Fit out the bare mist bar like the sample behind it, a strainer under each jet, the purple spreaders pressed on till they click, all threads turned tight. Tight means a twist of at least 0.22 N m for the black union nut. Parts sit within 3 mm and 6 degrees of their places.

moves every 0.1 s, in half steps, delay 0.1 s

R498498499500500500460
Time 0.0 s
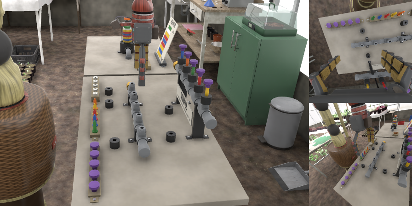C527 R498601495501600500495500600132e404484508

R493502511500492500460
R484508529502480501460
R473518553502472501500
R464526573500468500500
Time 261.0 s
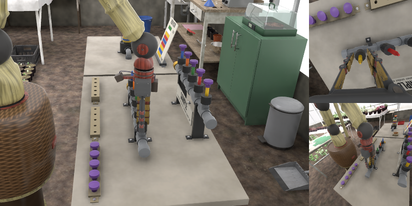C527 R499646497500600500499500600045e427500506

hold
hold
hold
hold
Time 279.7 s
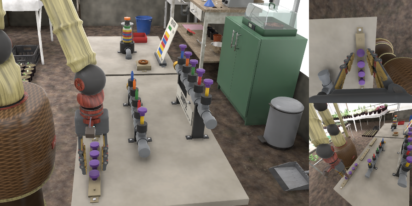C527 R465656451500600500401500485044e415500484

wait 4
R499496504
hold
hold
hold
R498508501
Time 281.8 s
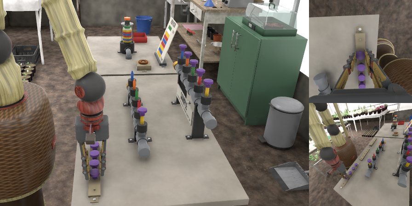C527 R465661451500600500401500485030e418503482

R501466511
R508458523
R519448546
R527442567
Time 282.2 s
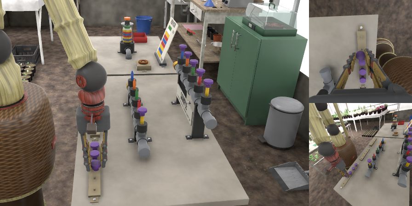C527 R466653454501600499401501485030e415500486

R534438582
R537440587
R538442589
R538442591
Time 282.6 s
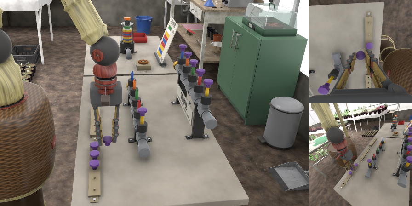C527 R474641472500600498401500485030e410493497

R538442591
R538442591
R538442589
R538442589
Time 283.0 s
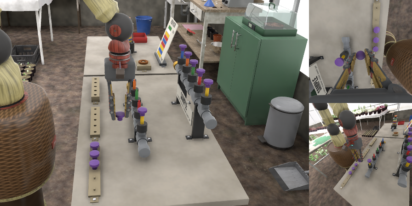C527 R482629491501600499401500485030e406489506

R540442590
R538444589
R537458585502500501500
R535480578
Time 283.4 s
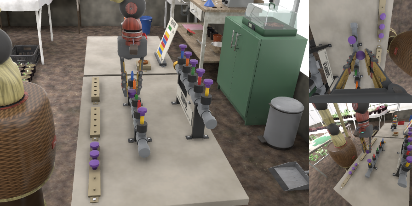C527 R490617511501600499401500485030e404487512

R528512559
R517536538
R505542518
R501534504
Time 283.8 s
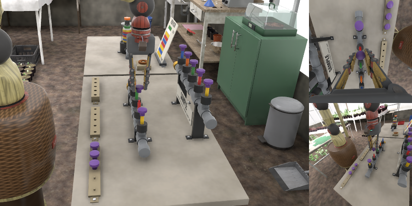C527 R496621522500600499401500485030e410489516

R498520499
R496510499
hold
hold
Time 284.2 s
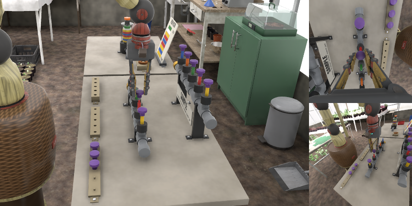C527 R496626523500600500401500485030e413491516

hold
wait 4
R498498493
hold
hold
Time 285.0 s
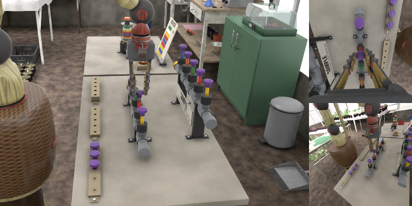C527 R496626523500600500401500485030e413491516

hold
hold
R498498493
R498500491
R498504491
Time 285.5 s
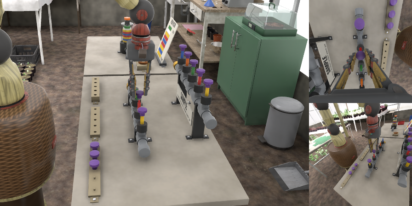C527 R496626522500600500401500485030e414491516

R498506493
R497506495
R497508497
R499508498
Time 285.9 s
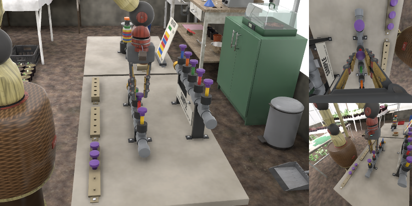C527 R496628521500600500401500485030e414492516

R499508498
R497508497
R497510497
R497510497
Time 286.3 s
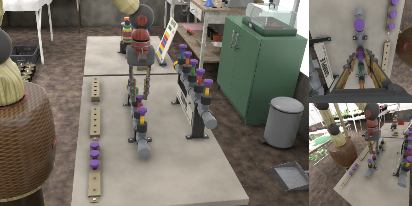C527 R496630521500600500401500485030e416492516

R497516497
R495520497
R495524497
R495526497
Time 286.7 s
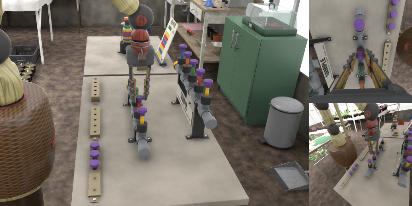C527 R496630521501600500401501485030e416493516

hold
hold
R497508497
R497496495
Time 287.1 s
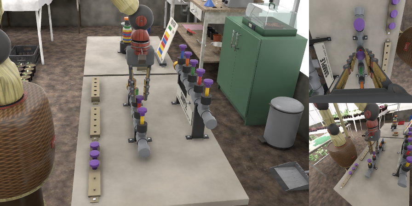C527 R496630521501600500401501485030e417493516

R497492495
hold
hold
hold
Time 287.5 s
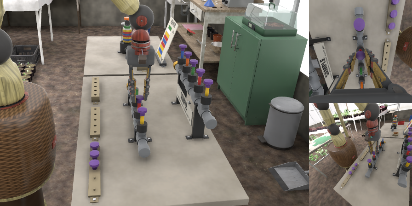C527 R496630521500600500401500485030e416492516

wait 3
R499494496500500500514
R499496496
hold
hold
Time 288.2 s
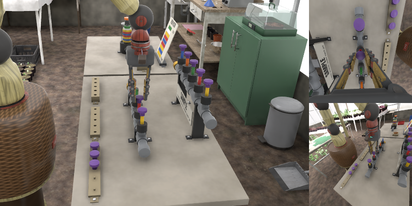C527 R496630521501600500401501485030e416492516

hold
hold
hold
hold
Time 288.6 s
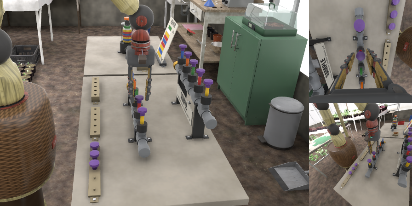C527 R496630521500600500401500485044e416492516

hold
hold
R496492499
R496484499
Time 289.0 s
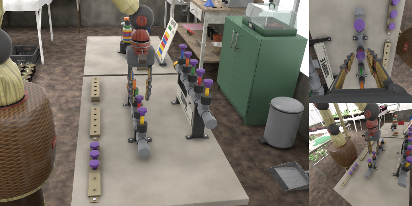C527 R496630521500600500401500485044e416492516

R499476498
R499470498
R497460495
R493454488
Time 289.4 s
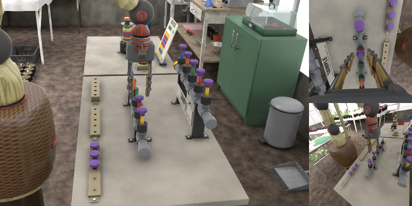C527 R496625521500600500401500485044e413491516

R477458463
R461472436
R452500419
R447530413
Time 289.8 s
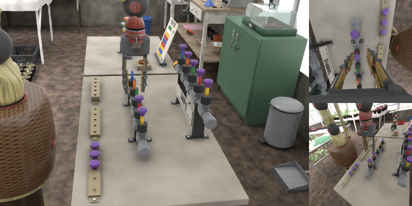C527 R490618511501600500401501485044e406487513

R447548411
R449550412
R447550413
R447550413
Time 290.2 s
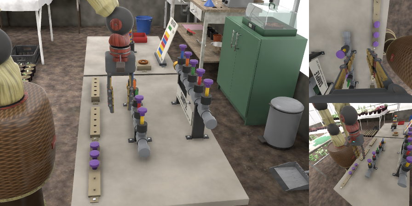C527 R480628492501600501401501485044e403488508

R447548413
R446550415
R452552423
R460554433
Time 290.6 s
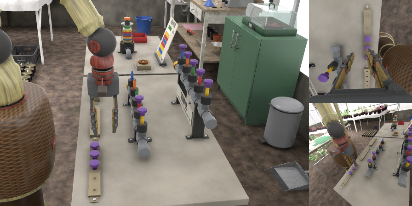C527 R469639474501600501401501485044e405490501

R470554450
R478552467
R487542480
R492534492
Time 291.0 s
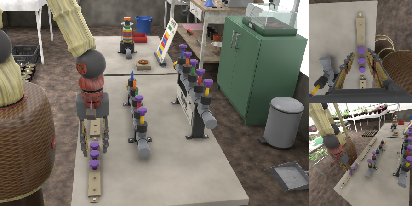C527 R463651464500600501401500485044e410495493

R497520497
R496508501
R496500501
hold
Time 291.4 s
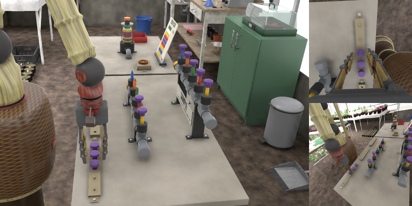C527 R463655463500600500401500485044e413498490

hold
R499498502
hold
hold
hold
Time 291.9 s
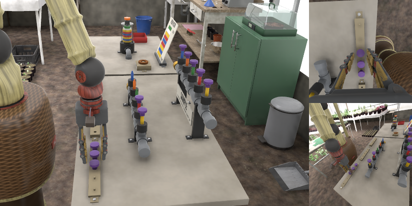C527 R463656463500600500401500485044e413498490

hold
hold
R497496503
hold
R499498504
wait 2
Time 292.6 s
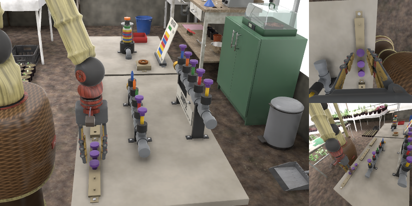C527 R463655464500600500401500485044e413498491

R498508501
R498520501
R498526501
R500522500500500500477
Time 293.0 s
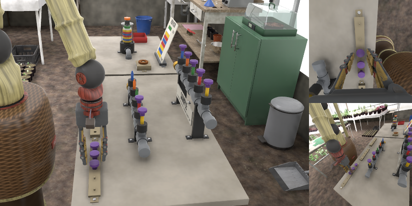C527 R463658464500600500401500485044e415499490

R498516501
R498508501
hold
hold
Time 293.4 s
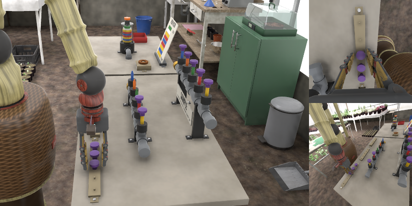C527 R463662464500600500401500485044e417502488

hold
hold
hold
hold
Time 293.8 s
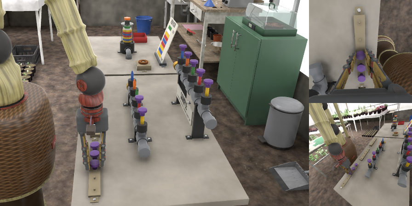C527 R463662464500600500401500485030e417502488

hold
R498492499
R498486499
R498480501
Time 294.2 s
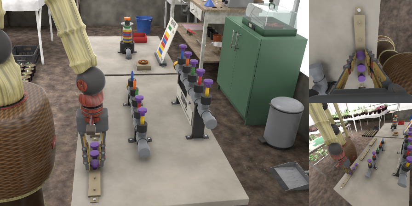C527 R463662464500600500401500485030e417502488

R499474504
R500464506
R502454515
R511442536
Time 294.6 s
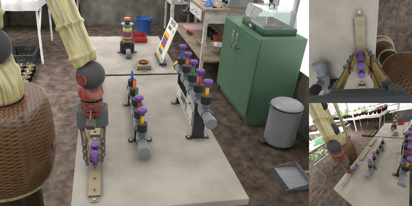C527 R463657464500600500401500485030e414499490

R519436559
R527436578
R530444589
R533450594
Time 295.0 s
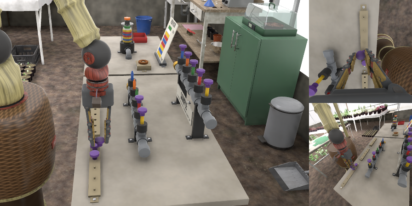C527 R467644475500600499401500485030e407492499

R534450596
R534450596
R535450594
R535452594
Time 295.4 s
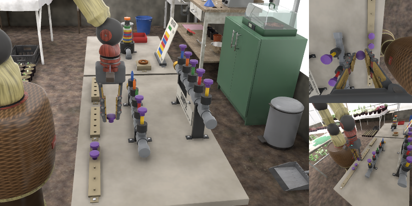C527 R474634496500600499401500485030e403489508

R535452594
R533452594
R535450594
R535450594
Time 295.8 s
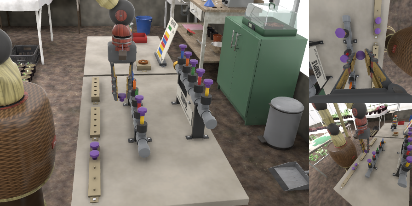C527 R481624516500600499401500485030e401487514

R535454594
R532472589
R528492580
R521520560
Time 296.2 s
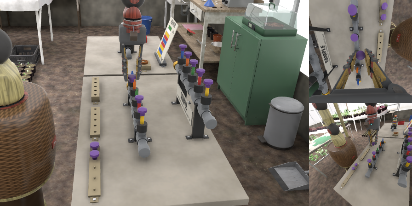C527 R489615537500600499401500485030e404487520

R513538537
R504544516
R501534504
R498520499
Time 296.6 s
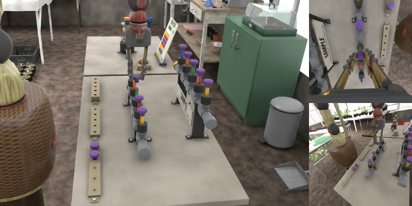C527 R492622546500600500401500485030e411490524

R496510499
hold
hold
hold
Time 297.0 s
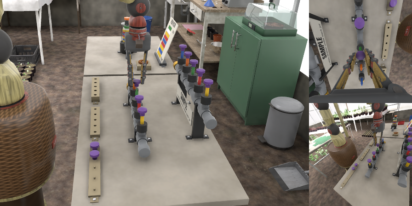C527 R492626547500600500401500485030e412491524

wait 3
R499496498
R499496496
hold
R497498495
hold
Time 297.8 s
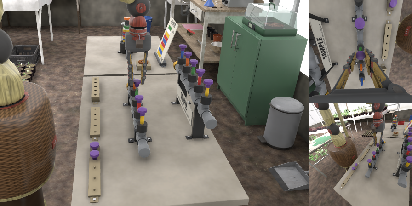C527 R492626546500600500401500485030e412491524

hold
R498498493
R499500489
R499504489
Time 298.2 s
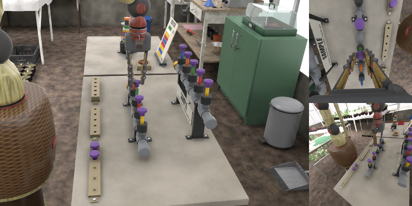C527 R492626546500600500401500485030e412491524

R498506493
R497508495
R499508498
R499508498
